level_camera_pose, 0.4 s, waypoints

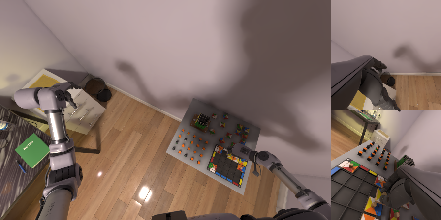R 437 885 35, -2 100 -1, -80 -1 60, 5, tips 15 34 124, 21 54 125, 5 54 125, -12 41 58, -27 38 53. L -481 608 313, 0 100 0, 14 0 -99, 96, tips 15 12 123, 26 -105 124, 5 -106 125, -16 -106 122, -40 -102 103. Base. Camera 946, 0 93 36, 100 0 0
R609721259498600499420499560005t500500500i500500500m500500500r500500500l500500500 L380652328500600500514500401096t500500500i500500500m500500500r500500500l500500500 B500500500

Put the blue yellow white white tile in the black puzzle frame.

R604726259497600500421498561000t501506498i500495498m500497498r500501499l500501499
